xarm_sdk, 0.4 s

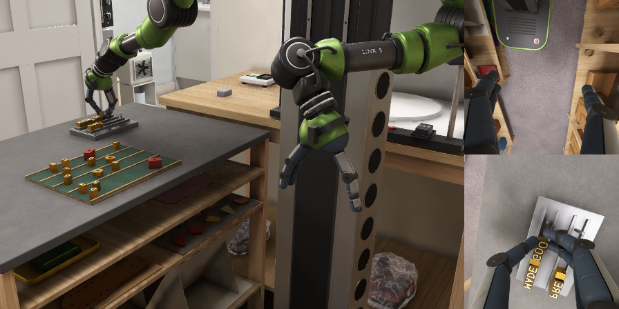R 33 -794 58, -17 -19 -97, -50 86 -8, 10, tips 0 -14 146, 12 11 146, -12 15 147. L 224 189 139, 0 0 -100, 0 100 0, 126, tips 0 75 145, 12 -74 147, -12 -74 147. Base. Camera 955 643 533, -69 -63 -36, -68 74 0
right.set_servo_cartesian([33.2, -793.7, 57.9, -175.3, -13.6, -151.0])
right.set_gripper_position(67)
right.move_thumb(0.0, -13.7, 145.5)
right.move_index(11.5, 11.3, 146.0)
right.move_middle(-11.5, 15.4, 147.0)
left.set_servo_cartesian([223.5, 188.6, 138.7, -179.9, 0.1, 179.7])
left.set_gripper_position(850)
left.move_thumb(0.0, 75.2, 145.4)
left.move_index(11.5, -74.1, 146.5)
left.move_middle(-11.5, -74.1, 146.5)
base.move(0.0, 0.0, 0.0)

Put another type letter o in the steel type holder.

right.set_servo_cartesian([34.3, -793.4, 50.8, -181.0, -11.1, -149.8])
right.set_gripper_position(0)
right.move_thumb(0.0, -9.9, 144.4)
right.move_index(11.5, 11.9, 146.0)
right.move_middle(-11.5, 10.2, 145.4)
base.move(0.0, 0.1, 0.0)
